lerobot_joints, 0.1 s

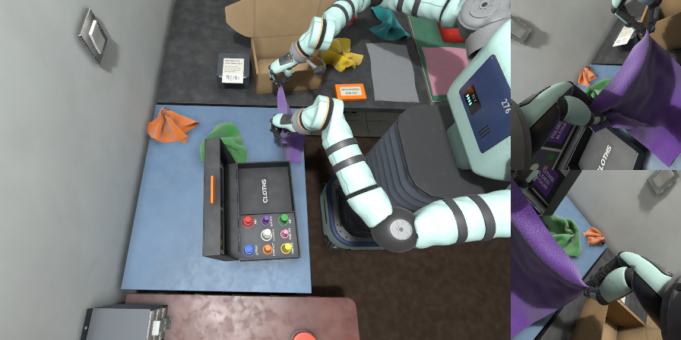R joints 57 59 -49 105 71 -84 78, 556 -219 159, 1 0 -100, 100 6 1, 0, tips 12 26 104, 18 36 103, 5 34 103. L joints 75 26 -61 87 69 -85 75, 556 -34 160, 0 0 -100, -92 40 0, 0, tips 13 -34 105, 18 -41 105, 5 -38 105. Torso joints 267. Base. Camera 647 379 870, -2 -39 -92, -100 1 2
{"right_j1.pos": 57.0, "right_j2.pos": 59.1, "right_j3.pos": -49.0, "right_j4.pos": 105.5, "right_j5.pos": 70.9, "right_j6.pos": -84.3, "right_j7.pos": 78.0, "right_grip.pos": 0, "right_thumb_x.pos": 12.2, "right_thumb_y.pos": 26.1, "right_thumb_z.pos": 103.7, "right_index_x.pos": 17.5, "right_index_y.pos": 36.1, "right_index_z.pos": 103.3, "right_middle_x.pos": 4.6, "right_middle_y.pos": 33.6, "right_middle_z.pos": 102.7, "left_j1.pos": 74.9, "left_j2.pos": 26.3, "left_j3.pos": -61.1, "left_j4.pos": 86.8, "left_j5.pos": 68.7, "left_j6.pos": -84.9, "left_j7.pos": 75.2, "left_grip.pos": 0, "left_thumb_x.pos": 12.9, "left_thumb_y.pos": -33.9, "left_thumb_z.pos": 105.0, "left_index_x.pos": 18.4, "left_index_y.pos": -40.8, "left_index_z.pos": 105.1, "left_middle_x.pos": 4.6, "left_middle_y.pos": -38.0, "left_middle_z.pos": 105.3, "t1.pos": 266.8, "forward.pos": 0.0, "left.pos": 0.0, "turn_left.pos": 0.0}

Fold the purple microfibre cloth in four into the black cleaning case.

{"right_j1.pos": 57.0, "right_j2.pos": 62.2, "right_j3.pos": -48.2, "right_j4.pos": 110.5, "right_j5.pos": 74.5, "right_j6.pos": -86.7, "right_j7.pos": 79.8, "right_grip.pos": 0, "right_thumb_x.pos": 15.2, "right_thumb_y.pos": 49.1, "right_thumb_z.pos": 94.7, "right_index_x.pos": 15.0, "right_index_y.pos": 23.0, "right_index_z.pos": 96.3, "right_middle_x.pos": 3.9, "right_middle_y.pos": 30.1, "right_middle_z.pos": 100.5, "left_j1.pos": 75.2, "left_j2.pos": 28.4, "left_j3.pos": -60.7, "left_j4.pos": 92.8, "left_j5.pos": 71.2, "left_j6.pos": -88.1, "left_j7.pos": 77.4, "left_grip.pos": 0, "left_thumb_x.pos": 15.1, "left_thumb_y.pos": -56.5, "left_thumb_z.pos": 94.6, "left_index_x.pos": 15.8, "left_index_y.pos": -27.0, "left_index_z.pos": 98.7, "left_middle_x.pos": 4.1, "left_middle_y.pos": -30.7, "left_middle_z.pos": 101.1, "t1.pos": 266.8, "forward.pos": -0.3, "left.pos": 0.0, "turn_left.pos": 0.0}
